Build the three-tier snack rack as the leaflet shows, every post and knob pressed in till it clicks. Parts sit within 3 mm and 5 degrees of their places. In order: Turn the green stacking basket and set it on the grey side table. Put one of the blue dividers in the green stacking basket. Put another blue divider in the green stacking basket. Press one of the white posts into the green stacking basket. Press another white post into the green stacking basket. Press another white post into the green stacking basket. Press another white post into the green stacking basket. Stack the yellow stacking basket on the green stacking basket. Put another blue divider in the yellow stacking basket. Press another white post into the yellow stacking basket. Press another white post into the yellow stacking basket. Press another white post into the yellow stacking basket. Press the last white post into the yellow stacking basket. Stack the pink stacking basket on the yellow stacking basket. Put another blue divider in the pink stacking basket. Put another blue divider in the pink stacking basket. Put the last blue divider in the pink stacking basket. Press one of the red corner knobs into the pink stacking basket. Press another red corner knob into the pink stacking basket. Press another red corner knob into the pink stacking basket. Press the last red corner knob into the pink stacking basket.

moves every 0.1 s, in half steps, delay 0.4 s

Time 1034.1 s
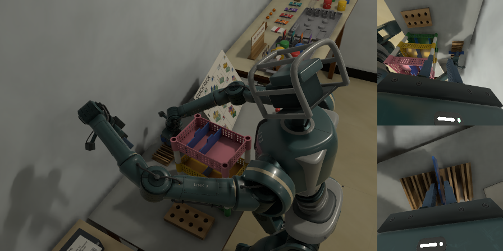C544 R443816543478596515557500582020e527738535 L422721458528593525436499577034e455697394

hold
hold
hold
R500496500
R500472500
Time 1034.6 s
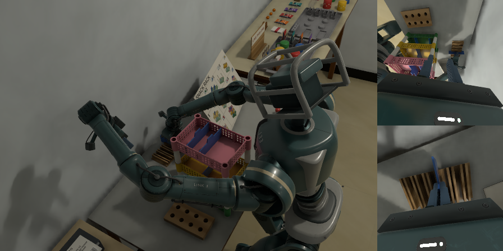C544 R443816543478596515557500582003e527738535 L422721458528593525436499577034e455697394

R499442501501498501500
R500414500500488500500
R501396499500478500500
R500388497500472500500
R500390497499472499500
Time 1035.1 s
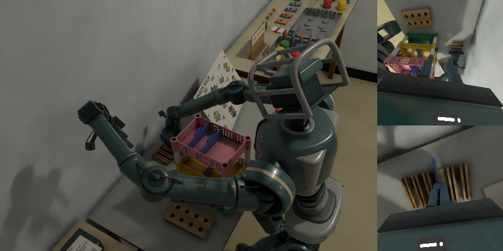C544 R443813543478596515557500582003e527737537 L422721458528593525436499577034e455697394

R500390497499472499500
R500390497500472500500
R500390497500472500500
R501390499500472500500
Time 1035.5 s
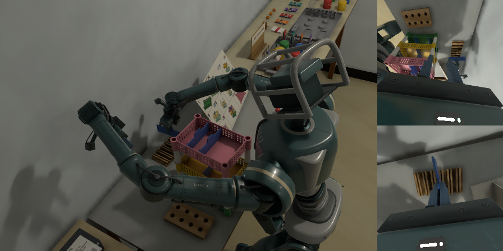C544 R443792543475596512545500589003e531725544 L422721458528593525436499577034e455697394

R503392497500472500500
R511392491500472500500
R529400477500472500500
R546414464501472499500e532454518
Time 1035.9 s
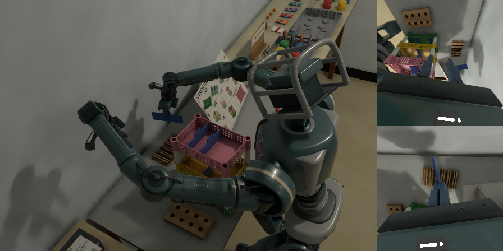C544 R443768542474596507525500597003e533714546 L422721458528593525436499577034e455698394

R564436450501472499500e544462529
R576456440500472500500e553476537
R586472435499472499500e553486537
R589478432499472499500
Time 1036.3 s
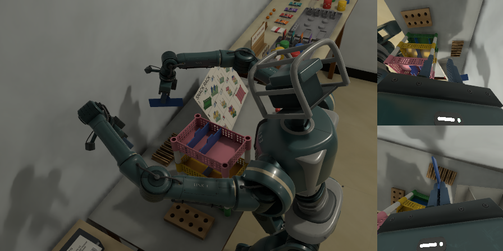C544 R446745540473596501504500600003e535704547 L422721458528593525436499577034e455697394

R586480429500472500500
R583480427500472497500
R577480421500472497500
R571480416499472499500
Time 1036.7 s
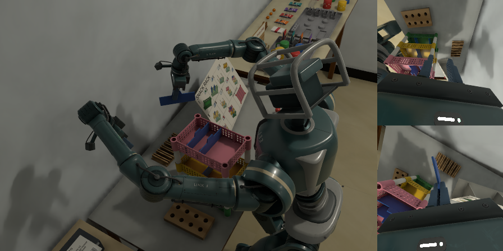C544 R462733527473596496483500599003e546697554 L422721458528593525436499577034e455697394

R562480411499474499500
R554480405499474499500e488474481
R549480401501472499500
R548480400501472499500
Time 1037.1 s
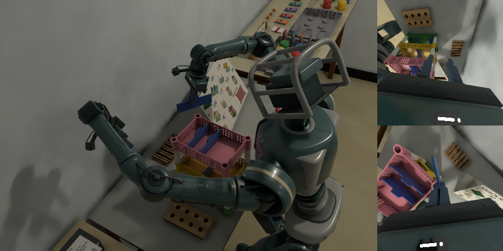C544 R479728511475596490462499593003e553695558 L422721458528593525436499577034e455697394

R546484399499472499500
R544492402499472499500
R538514413500474500500
R531538431500476500500
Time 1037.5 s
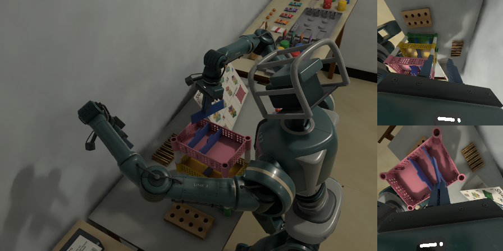C544 R492724490478597486444499583003e551690554 L422721458528593524436499577034e455698394

R518548460499480499500
R508546483499486499500
R503528494
hold
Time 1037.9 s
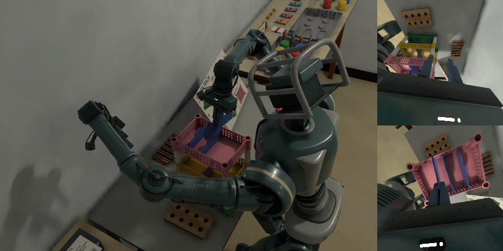C544 R502723469482597482428499569003e543686546 L422721458528593525436499577034e455697394

hold
hold
hold
R499512501499498501500
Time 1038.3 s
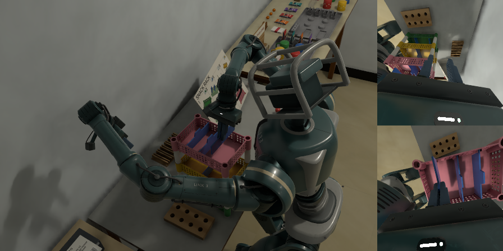C544 R504732463484597480421500561003e539690545 L422721458528593524436499577034e455698394

R499528501
R499540501
R500544500
R501530499
hold
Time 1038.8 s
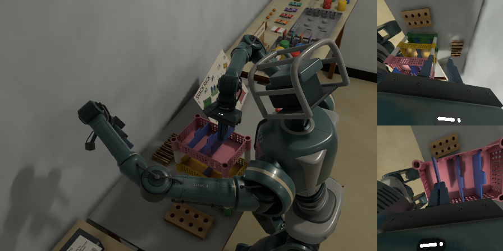C544 R504733463484597479421500561003e539690545 L422721458528593525436499577034e455698394

hold
hold
hold
R500478500
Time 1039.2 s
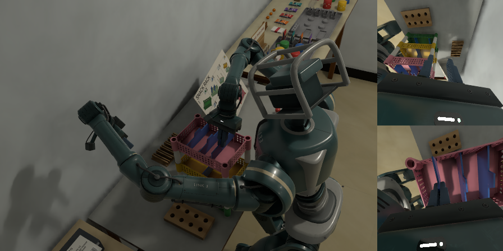C544 R504741463484596479420500561003e538694546 L422721458528593525436499577034e455698394

R500462500
R500490500
R499530499
R500550500499500499500e496518504
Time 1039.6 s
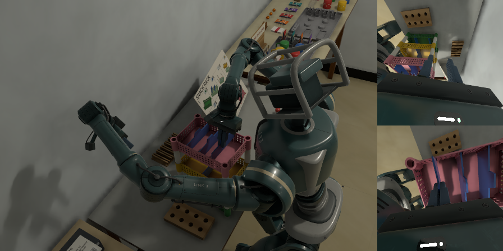C544 R504741463484596479420500561003e538694546 L422721458528593525436499577034e455698394

R500550500
R500540500
R500530500
R500516500
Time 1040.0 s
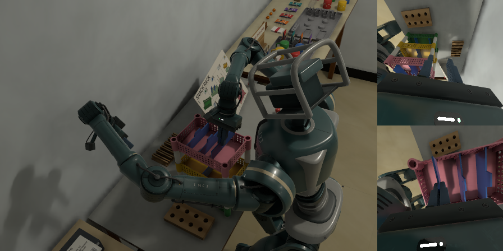C544 R504740463484596479420500561003e538694546 L422721458528593525436499577034e455698394

hold
hold
R500504500500500500517
hold
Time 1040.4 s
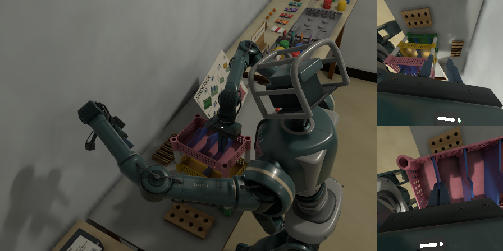C544 R504749463484596479420500561003e537697547 L422721458528593525436499577034e455697394

hold
R500500500
R500494500
R500462500
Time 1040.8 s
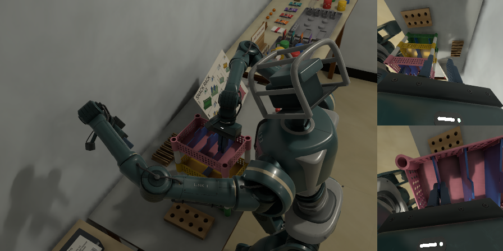C544 R504749463484596479420500561009e537697547 L422721458528593525436499577034e455697394

R503426506500500500520
R522418523499492501500
R543426545496484504500
R560438562494482503500
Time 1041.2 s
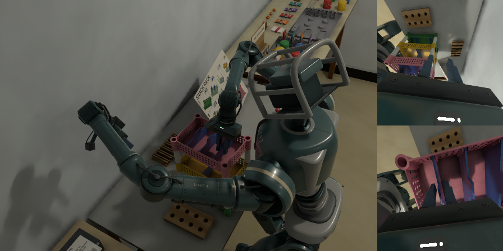C544 R504748463484596479420500561020e537698547 L422721458528593525436499577034e455697394

R567452569494480503500
R571464573494480503500
R571478573494480503500
R562516562494480500500e593548547
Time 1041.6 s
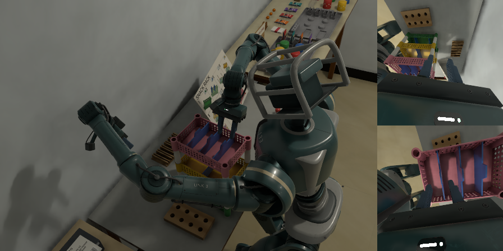C544 R510731470484595475416500555040e545693551 L422721458528593525436499577034e455697394

R549560547494480500500e584560536
R528590526494480500500e564568528
R510604509493480502500
R503608500493480502500
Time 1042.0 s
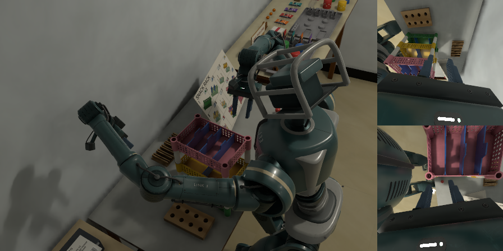C544 R525724485485594468409499542040e565699564 L422721458528593525436499577034e455697394

R501608499493480502500
R503608497493482502500
R503608497494482500500
R500608497493482499500e518552498
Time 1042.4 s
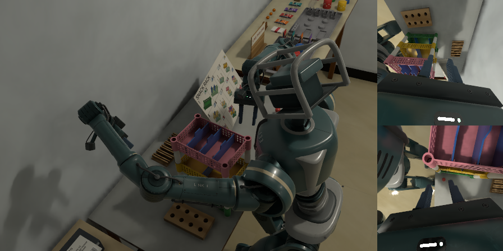C544 R531744490489591461404500527040e579713570 L422721458528593525436499577034e455697394

R499606499492480500500e515544495
R501606499493480502500
R501606499493482502500
R500600500494484500500
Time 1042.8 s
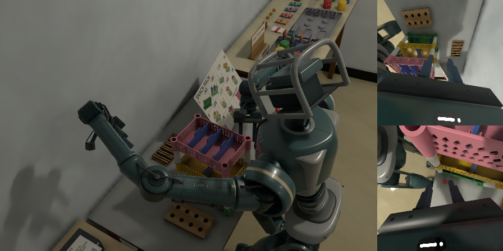C544 R531768490494589455401500513040e584727570 L422721458528593525436499577034e455697394

R500592500494484500500
R501572499494486500500
R501552499497490500500
R500526500
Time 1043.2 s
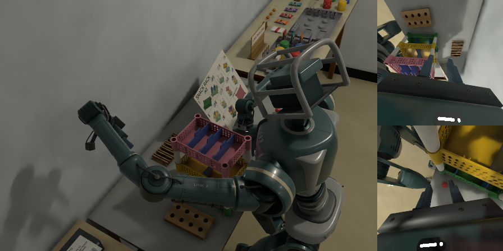C544 R532792489501586450400500499040e586738569 L422721458528593525436499577034e455697394

R499508501500500500500
hold
hold
hold
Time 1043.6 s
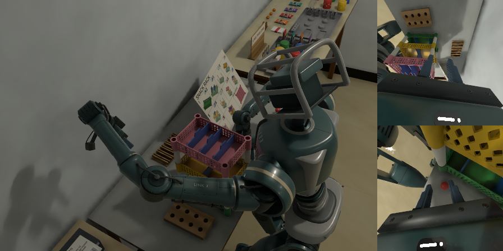C544 R532807489506585448401500489040e586745566 L422721458528593525436499577034e455697394

R493516496
R485536492499500499500
R488546492
R496544499
R500528500
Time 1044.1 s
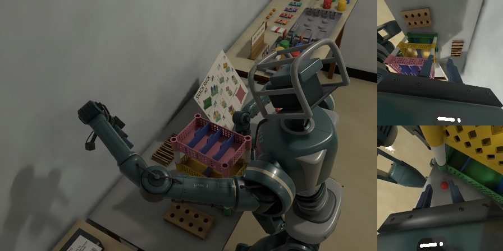C544 R532807489505585447401500489040e586746566 L422721458528593525436499577034e455697394

R500510500
hold
hold
R500500500500500500460
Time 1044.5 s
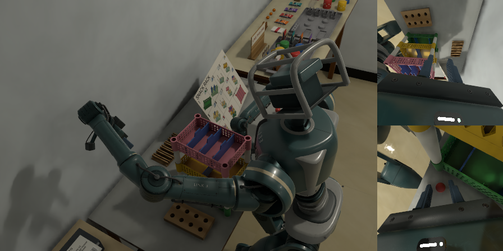C544 R530816488506584447401500489040e583750564 L422721458528593524436499577034e455697394

hold
hold
hold
hold
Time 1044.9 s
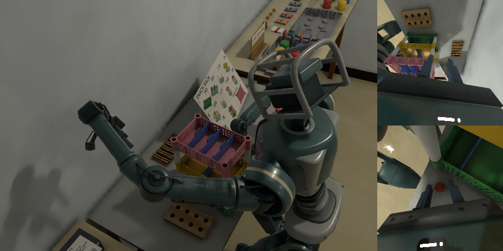C544 R530817488506585447401500489040e583751564 L422721458528593525436499577034e455697394

hold
R500498500
R500488500
R500472500
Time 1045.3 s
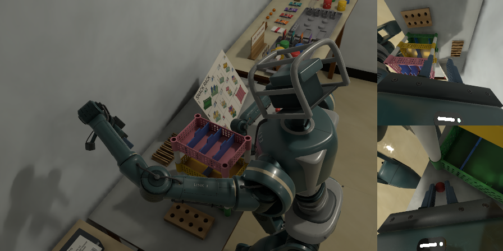C544 R530817488506584447401500489023e583751564 L422721458528593525436499577034e455697394

R501442501500496500500
R503416500500492500500e496462516
R503400500500492500500e489454515
R503394500500492500500
R503392500500490500500
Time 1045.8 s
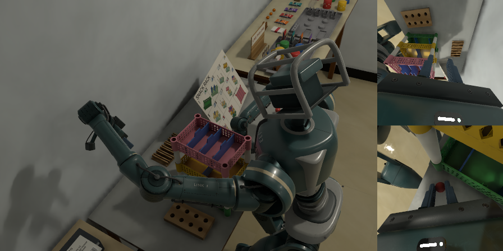C544 R530813488506584447401500489023e583750564 L422721458528593525436499577034e455697394

R503392500500490500500
R503394500500490500500
R503392500499490499500
R501392499500490497500e470450503
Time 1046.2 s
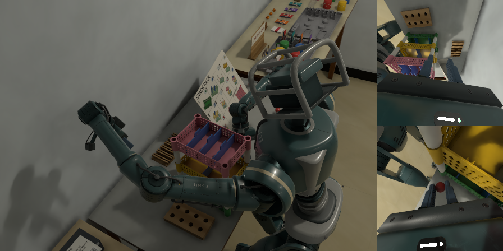C544 R530790488509585448401499483023e582741568 L422721458528593525436499577034e455698394

R500392500501490499500e469448501
R501392499500490500500e470452497
R501392496499490499500e470452497
R500398479500490500500e454446488
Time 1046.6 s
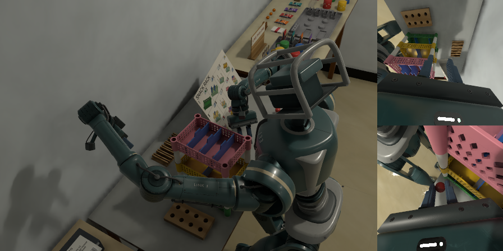C544 R531766488512585448403500476023e578731569 L422721458528593525436499577034e455697394

R501410457500492500500
R503436435499492499500
R503466422499492499500
R502488429499494501500
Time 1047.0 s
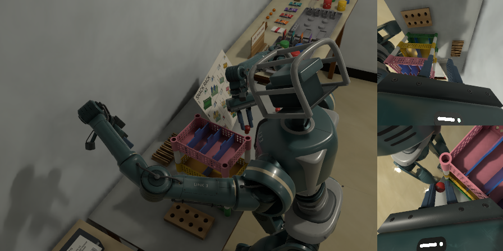C544 R531742487516585450405500469023e571720569 L422721458528593525436499577034e455697394

R502500448499496501500
R500502473
R500502492
hold
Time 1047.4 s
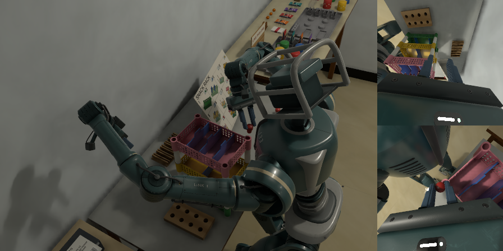C544 R532731473520585451407500463023e557710563 L422721458528593524436499577034e455697394

hold
hold
R493504510
R488508519499500499500
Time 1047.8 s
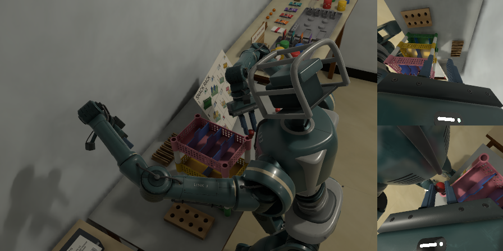C544 R532731468520585451408500462023e550709560 L422721458528593524436499577034e455697394

R489510517
R495514512
R497518506
R499522501e506508505
R500520500e504502501
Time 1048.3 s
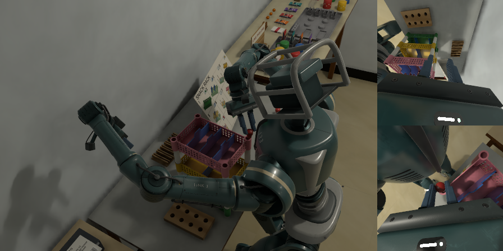C544 R530732470520585451408500462023e552710561 L422721458528593525436499577034e455697394

R500518500
hold
hold
hold
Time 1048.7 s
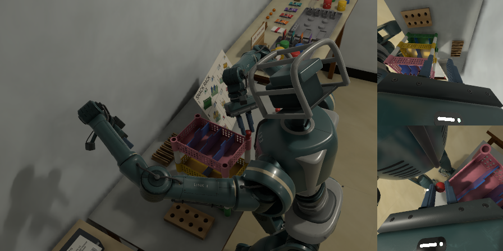C544 R530736471520584450408500462023e553713562 L422721458528593525436499577034e455697394

R500510500
R500518500
R500520500
R500520500503500500500
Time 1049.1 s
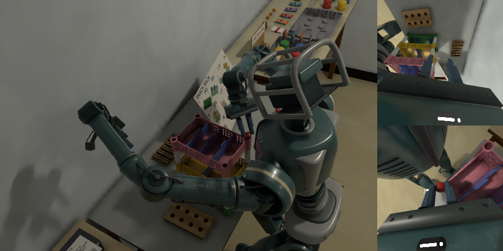C544 R530738471520584450408500462023e554713562 L422721458528593525436499577034e455698394

R500528500504500501500
R499536501507500501500
R499542501
R499544501507500501500
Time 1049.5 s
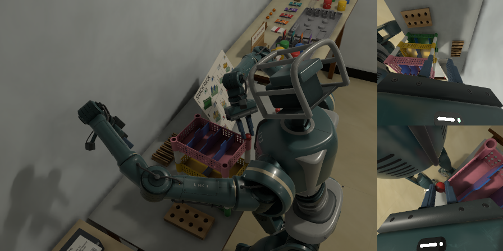C544 R530740471520584450408500462023e554715562 L422721458528593525436499577034e455697394

R499542501
hold
R496500502500500500500
L496502502
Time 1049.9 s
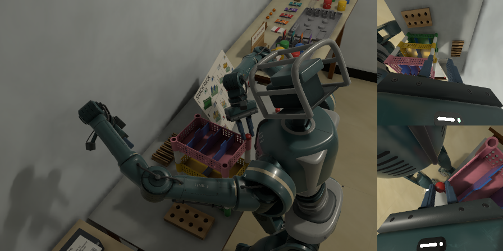C544 R530741472520585451408500462024e554715562 L423721458528593525436499577034e455698394

R499502499
hold
hold
hold
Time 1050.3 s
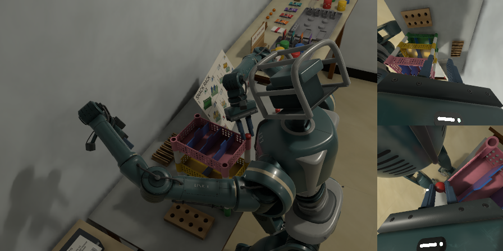C544 R529741472520584450408500462024e554716562 L422722458528593525436499577034e455698394

R501496499499500499500
R503492497500502497500
R503492497
hold
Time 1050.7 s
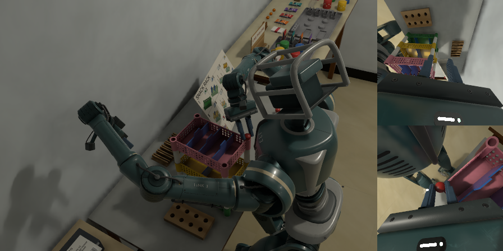C544 R529741472520585451408499462024e554716562 L422721458528593525436499577034e455698394

hold
hold
hold
hold
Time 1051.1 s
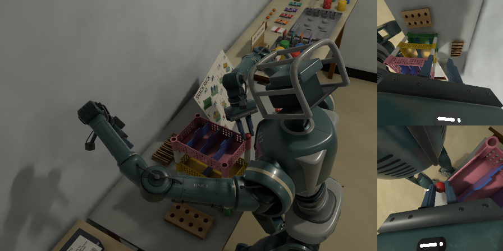C544 R530740471521584451407501463024e554715562 L422721458528593525436499577034e455698394

hold
hold
R501504499
R501510499499500501516
